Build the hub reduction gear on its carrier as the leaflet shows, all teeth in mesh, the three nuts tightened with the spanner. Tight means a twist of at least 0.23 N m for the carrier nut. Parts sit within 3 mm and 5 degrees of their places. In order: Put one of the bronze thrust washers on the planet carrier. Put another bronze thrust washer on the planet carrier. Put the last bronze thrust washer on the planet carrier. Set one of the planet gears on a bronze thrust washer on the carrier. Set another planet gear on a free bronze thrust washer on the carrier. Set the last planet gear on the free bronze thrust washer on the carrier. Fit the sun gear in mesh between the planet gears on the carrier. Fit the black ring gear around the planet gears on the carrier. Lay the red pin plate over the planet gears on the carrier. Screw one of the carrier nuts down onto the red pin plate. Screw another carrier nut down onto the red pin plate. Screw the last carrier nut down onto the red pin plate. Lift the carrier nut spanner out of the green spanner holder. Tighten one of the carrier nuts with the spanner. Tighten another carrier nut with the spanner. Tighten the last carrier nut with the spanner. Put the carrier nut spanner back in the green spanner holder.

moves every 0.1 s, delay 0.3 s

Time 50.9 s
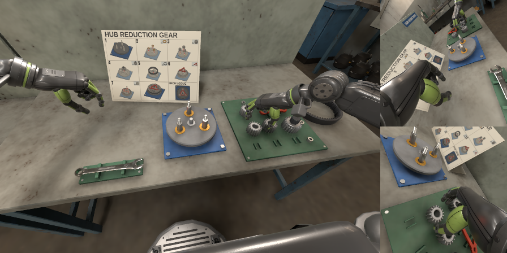C550 R564603342500600499427501569059t515511624i524585626m506585625r490540566l479539559e629554268 L427575331515599509415517450017t515476624i515431625m506456575r490460566l478461560e377568256 E491550

Rt500499500
hold
R499498499
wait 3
R499509500
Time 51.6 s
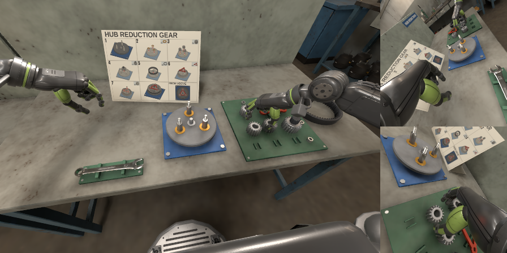C550 R564602342500600499428501569061t515509624i524585626m506585625r490540566l479539560e630554268 L427575331515599509415517450017t515476624i515431625m506456575r490460566l478461560e377568256 E491550

R499518500501500500500
R499519499
R500513499
R500506499
R500501499
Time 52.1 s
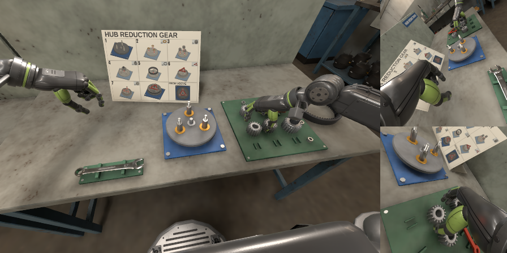C550 R564606342500600499427500569061t515509624i524585626m506585625r490540566l479539560e629554269 L427575331515599509415517450017t515476624i515431625m506456575r490460566l478461560e377568256 E491550

hold
Rt500505500i500496500m500495500
hold
Rt500505500i500496500m500495500
Rt500504500i500495500m500495500
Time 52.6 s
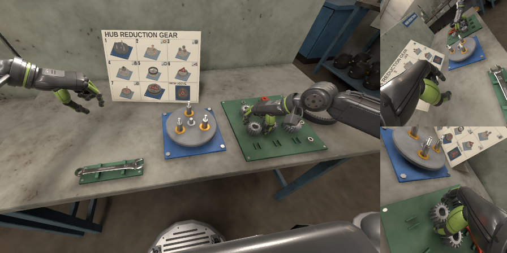C550 R564610342500600500427500569061t515509624i524585626m506585625r490540566l479539560e629555269 L427575331515599509415517450017t515476624i515431625m506456575r490460566l478461560e377568256 E491550

Rt500504500i500495500m500495500
Rt500504500i500495500m500495500
Rt500499500i500499500m500499500
R500499498t500507499i500497499m500497499r500500499l500500499
